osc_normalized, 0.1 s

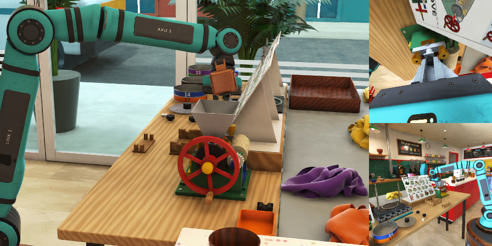R 695 179 953, -2 -37 -93, 100 -7 0, 17. Base. Camera 775 -1352 1414, -11 95 -30, 99 12 1

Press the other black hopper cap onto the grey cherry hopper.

[0.000, 0.000, 0.000, 0.000, 0.000, 0.000, 1.00, 0.000, 0.000, 0.000]
